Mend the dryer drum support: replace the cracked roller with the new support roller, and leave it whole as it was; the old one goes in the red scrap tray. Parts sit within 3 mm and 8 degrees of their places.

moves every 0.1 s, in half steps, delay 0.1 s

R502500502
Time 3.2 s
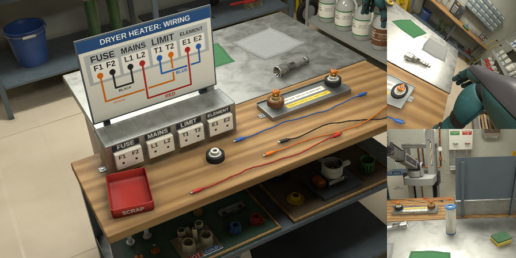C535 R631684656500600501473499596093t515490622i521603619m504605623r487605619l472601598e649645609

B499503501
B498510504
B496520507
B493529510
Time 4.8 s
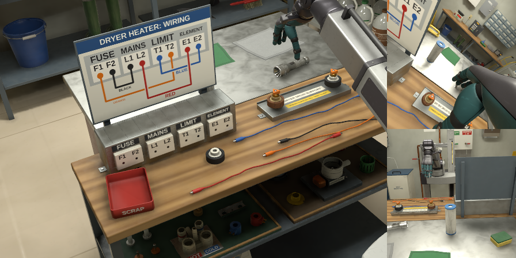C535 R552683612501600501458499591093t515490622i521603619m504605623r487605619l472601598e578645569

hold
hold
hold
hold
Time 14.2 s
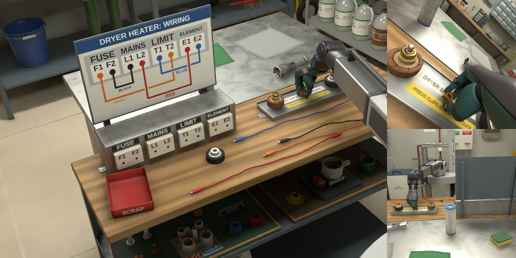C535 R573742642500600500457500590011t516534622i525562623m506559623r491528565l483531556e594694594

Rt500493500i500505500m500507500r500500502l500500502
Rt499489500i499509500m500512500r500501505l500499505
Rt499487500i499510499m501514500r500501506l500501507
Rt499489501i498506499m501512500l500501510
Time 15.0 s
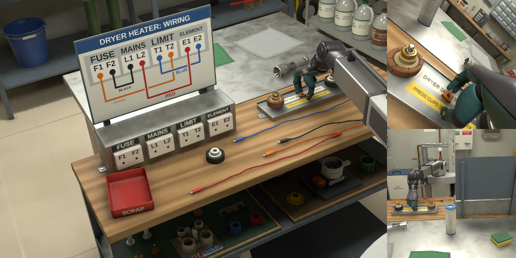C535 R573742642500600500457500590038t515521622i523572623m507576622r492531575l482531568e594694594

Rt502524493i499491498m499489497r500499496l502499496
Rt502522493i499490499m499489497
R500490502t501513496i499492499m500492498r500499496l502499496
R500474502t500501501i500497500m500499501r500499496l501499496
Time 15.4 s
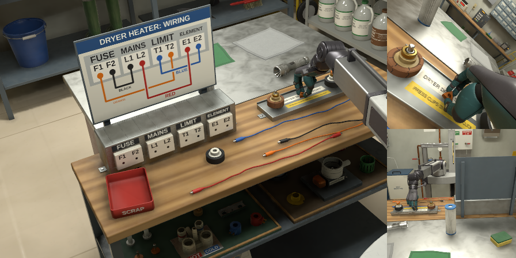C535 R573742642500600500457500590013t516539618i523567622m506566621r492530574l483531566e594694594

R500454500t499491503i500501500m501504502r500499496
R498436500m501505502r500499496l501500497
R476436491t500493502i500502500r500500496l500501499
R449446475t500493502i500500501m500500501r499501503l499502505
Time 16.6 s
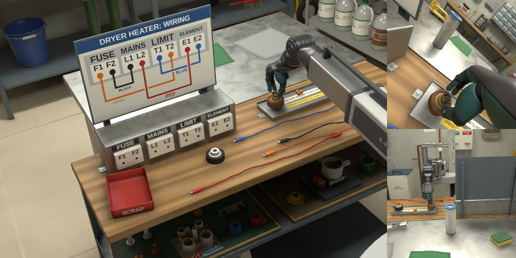C535 R547730629500600500457500590030t515525622i524571623m506570623r491531577l482532568e572684583

hold
hold
hold
Rt500503500i500497500m500496500
Rt500504500i500495500
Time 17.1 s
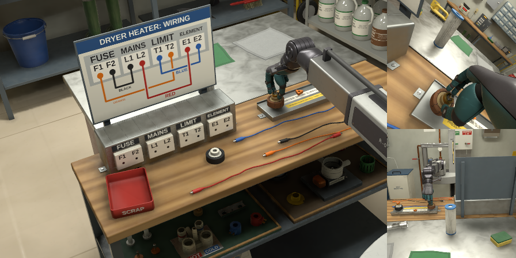C535 R547732629500600500457500590030t515525622i524570623m506570623r491531578l482532570e572685582

Ri500495500m500496500
Rt500504500i500495500m500496500
Ri500495499m500496500
Rt500503500i500495499m500496500
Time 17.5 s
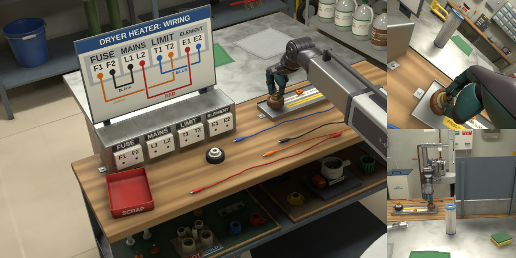C535 R547732629500600500457500590020t515529622i524564623m506565623r491531578l482532570e572685582

Rt500499500i500499500m500496500
Ri500501500m500498500
Rt501505499i499499500m500499499r500500499l501500500
Rt501510497i499497499m500497498r500499496l501499497
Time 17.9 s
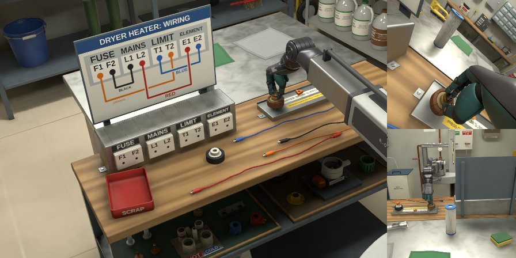C535 R547732629500600500457500590019t515529622i524563623m507562623r491531578l482532570e572685582

Rt501508498l502499496
Ri500496499m500496498r500499496
Rr500499496l502500496
Rr500499496l501499496
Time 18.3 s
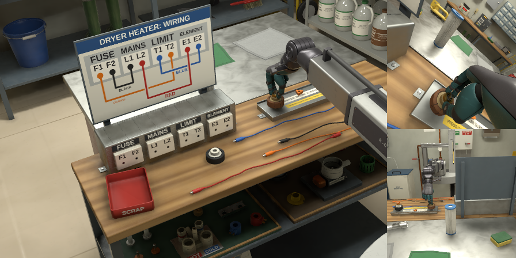C535 R547732629500600500457500590017t515531621i524563623m507562622r492530575l483531566e572685582

Rt500507498r500499496
Rm499497499r500499496l501499496
Rr500499496
R502492502
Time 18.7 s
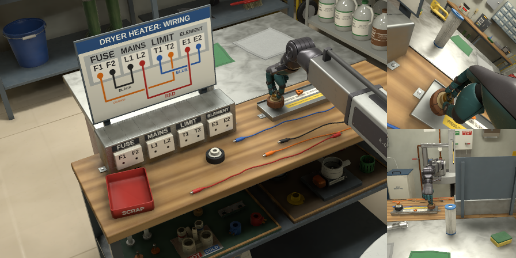C535 R547732629500600500457500590017t515531621i524563623m507562622r492529571l483530562e572685582

R502480502t501507498i499496499r500499496l500501498
R500468500
R502460502
R521472513r500500497l500500499
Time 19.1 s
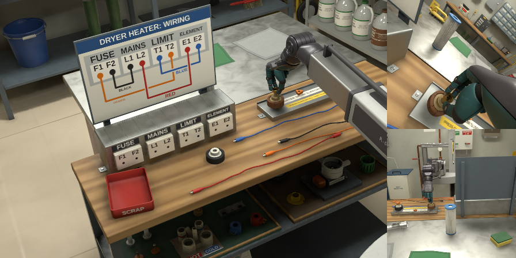C535 R547726629500600500457500590016t515531621i524563623m506562622r492528567l483531558e573681582

R549488526
R563514531
R561536531r500501498
R545552524t501509498i499495499m500496499r500501498
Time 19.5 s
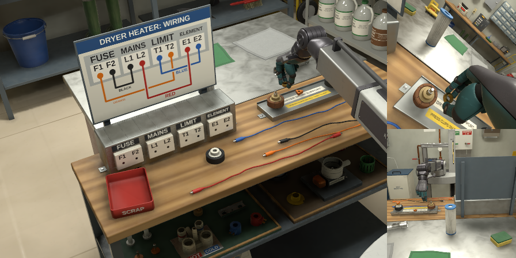C535 R558726634500600500457500590016t515531621i524563623m506562622r492528565l483531557e580679586

R523562513t502510497i499494499
R510554504m500495499r500500498
R504542500
R500528500t501511496i499493498
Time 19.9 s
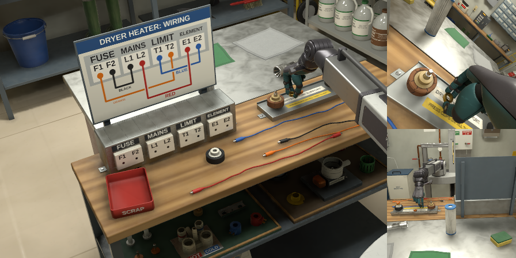C535 R563738636500600500457500590016t515532621i524563623m506562623r492529564l483531557e585690589

R500522500t501510497
R500512502t500507498i499495499m500497499
hold
Rt501508498i499494499
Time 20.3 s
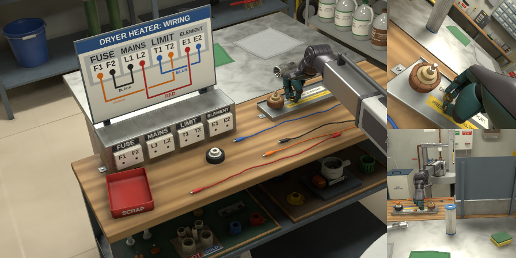C535 R563742637500600500457500590016t515531622i524563623m506561623r492529564l483531557e585694589

Rt501507498i499495499
hold
R500502500t500503499i500498499m500499499r500500499
Rt500500499i500501500m500501500r500500501
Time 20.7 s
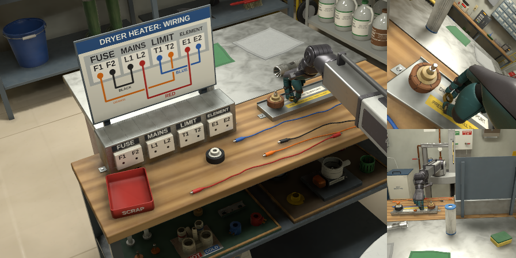C535 R563742637500600500457500590016t515531622i524563623m506561623r492529564l483531557e585694589

Rt500499500r499500500
Rt500499500i500501500m500501500r500500499
R500492502t500499500i500501500r500500499
R500480502t500498500i500502500m500503500
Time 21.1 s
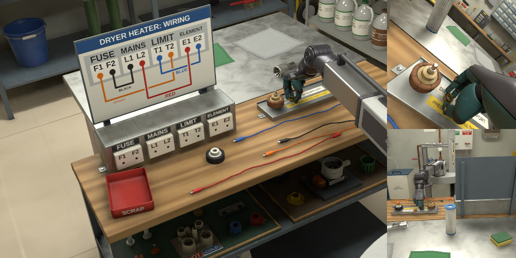C535 R563742636500600500457500590019t515530621i524565623m506563623r492529565l483531557e585694589

R502462502t500494500i500505500m500507500r500500502l500500502
R500448500t500491500i500509500m500511500r500500503l500499505
R484446493t500489500i500511500m500512500r499502509l500501506
R463452482t500489500i500512500m500512500l500501505
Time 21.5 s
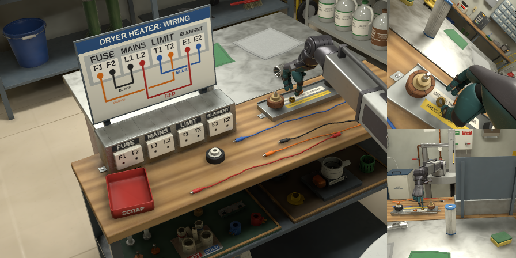C535 R562733636500600500457500590033t515523622i524571623m506571623r492529567l482530560e585687589

R449472475t500488500i500511500m500511500r499501505l500502508
R443492473t500488500i500511500m500511500r500501505
R453504478t500488500i500511499m500511500r500501503l500501506
R465506484t500490500i500510499m500511500r500501503
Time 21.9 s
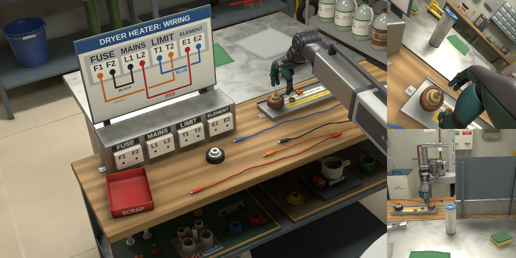C535 R551728631500600500457500590061t515509622i524586623m506585623r492530576l482532567e577682585

R480504491
R494502498l500501502
hold
hold
R502514502i500499500m500499500
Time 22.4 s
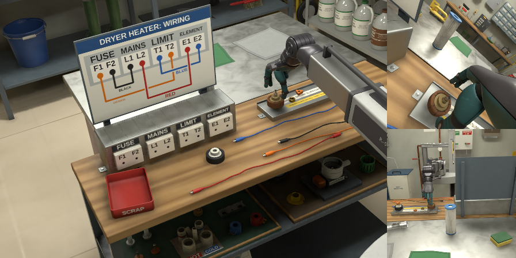C535 R547728629500600500457500590078t515501622i524594622m506594623r492531578l482532570e572682583

R502528502t500503500i500496501m500495500
R500530500t500504500i500496501
R500526500i500495501m500495500
R500524500t500504500i500494500m500495500
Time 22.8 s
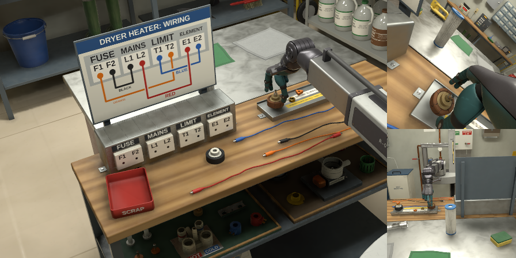C535 R547732629500600500457500590074t515503622i524592622m506591623r492531578l482533570e572686583

R502518502t500504500i500496500m500495500
R502512502i500496500m500495500
R500508502t500503500i500495500m500495500
R500506500t500503500i500494500m500495500
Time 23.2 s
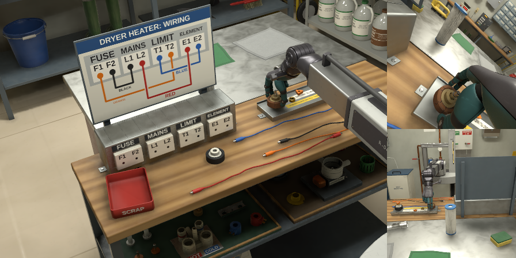C535 R547737629500600500457500590062t515508622i524585623m506585623r492531578l482533570e573690583

Rt500503500m500495500
Rt500504500i500495500m500495500
Rt500504500i500499500m500495500
Rt500501500m500499500
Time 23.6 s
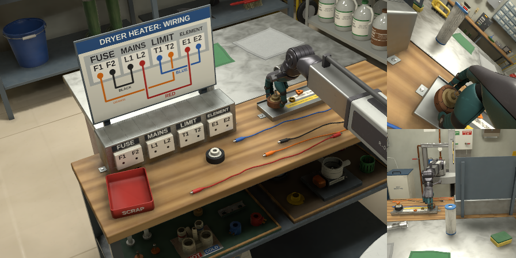C535 R547738629500600500457500590054t515511622i524580623m506580623r492531578l482533570e572690582

Rt500507499i499496500m500496499r500499498l500500499
Rt501514498i499491499m500493498r500499496l501499496
Rt501518497i499489499m500490497
Rm500490498r500499496l502499496
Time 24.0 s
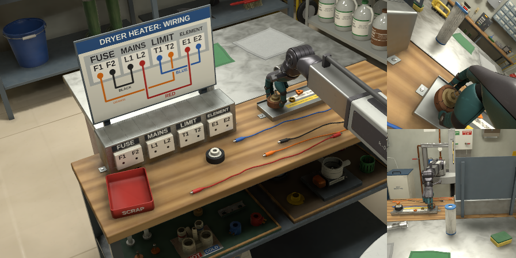C535 R547738629500600500457500590052t515513622i524580623m506579623r492531577l482532569e573690582

Rt501518497i499488499m500489498r500499496l502500496
Rr500499496l501500496
Rr500499496l501499496
R500496502r500499496l500499496
R500482502r500499496l500500496
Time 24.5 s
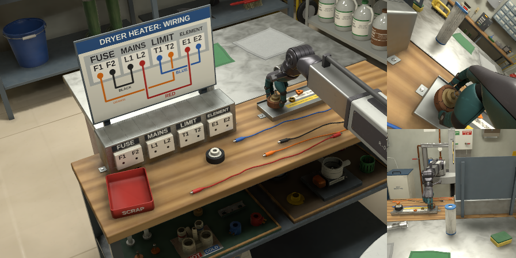C535 R547738629500600500457500590051t515513622i524579623m506579623r492529572l483531562e572690582

R502464500t501519496r500499496l500500497
R502450500r500499496l500500498
R500442500r500500496l501500498
R498434498
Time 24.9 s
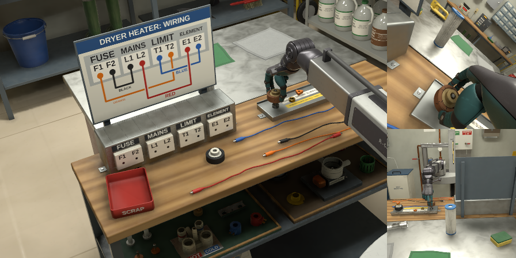C535 R547731629500600500457500590050t515513622i524579623m506579623r492528567l483531558e573684582

R496430490
R488446457r500500497
R478470425
R471488406
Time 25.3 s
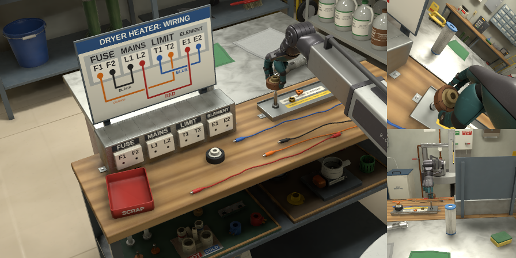C535 R546717625500600500457500590050t515513622i524579623m506579623r492528565l484531556e571673578

R471496402
R469500402
R465502404498500500500
R450502411498502500500
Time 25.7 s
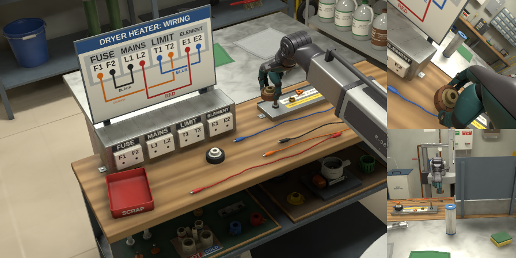C535 R539716603500600501457499590050t515513622i524579623m506579623r492528564l484531556e567672558

R436502421
R425504430498504500500
R417504440498504500500
R410504448498504500500
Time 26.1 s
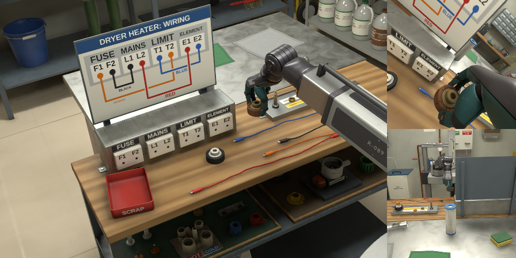C535 R525716585500600501459500591050t515513622i524579623m506579623r492528564l484531556e555673542

R408506449498506500500
R408506451500506502500
R408506451500506502500
R412504452
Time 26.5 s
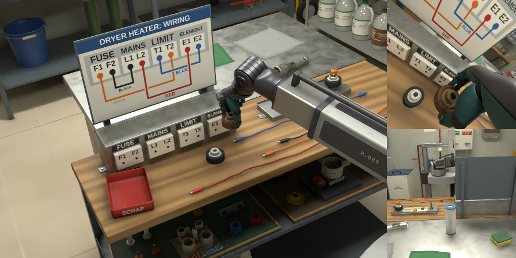C535 R507717574500600500463500593050t515513622i524579623m506579623r492528564l484531556e537674532

R410504452498504500500
R408504451498506500500
R408504451500506502500
R410504453500506502500
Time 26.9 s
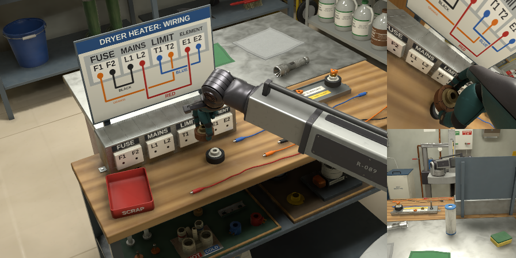C535 R484719562501600500467500594050t515513622i524579623m506579623r492528564l484531556e517674524

R410506452500506500500
R408506451500504500500
R410504452500504502500
R408504451500506502500
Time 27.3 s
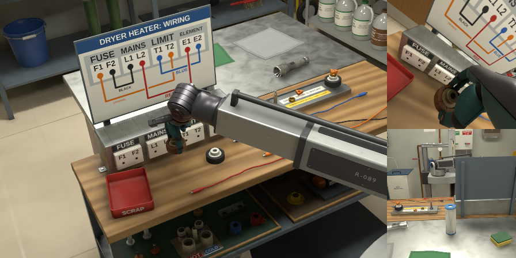C535 R463720551501600500471500596050t515513622i524579623m506579623r492528564l484531556e497675515

R410504452500506500500
R410506452498506500500t500519496l500500501
R414512454498504502500
R432530465500504502500
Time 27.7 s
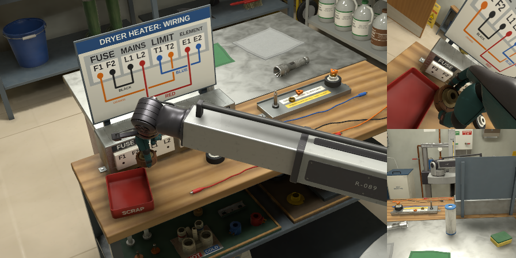C535 R442721540501600500476500597050t515513622i524579623m506579623r492528564l484531556e476676506

R449544473
R473546487
R490538496
R500520500
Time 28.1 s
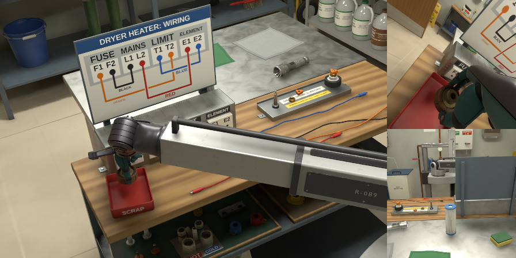C535 R430730533500600500478500598050t515513622i524579623m506579623r492528564l483531556e465683501

hold
hold
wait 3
R502498504
hold
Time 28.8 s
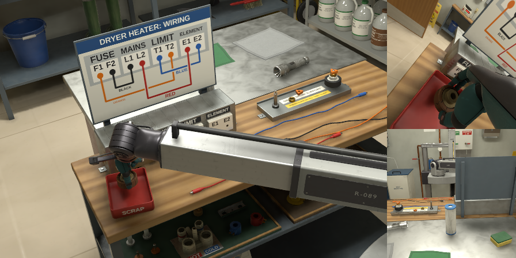C535 R430732533500600500478500597050t515513622i524579623m506579623r492528564l483531556e465685500

hold
hold
R500512502
R500524502
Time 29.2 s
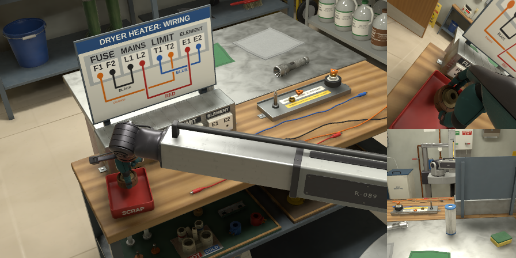C535 R430733533500600500478500597050t515513622i524579623m506579623r492528564l483531556e465685501

R502534502500502500500
R502538502
R502532502
R502522502
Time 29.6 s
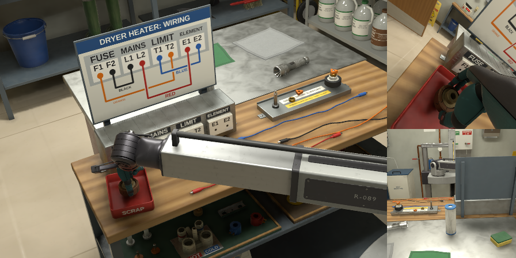C535 R430741533500600500479500598050t515513622i524579623m506579623r492528564l483531556e465692501

R502518502
R500514502
R500508502
hold
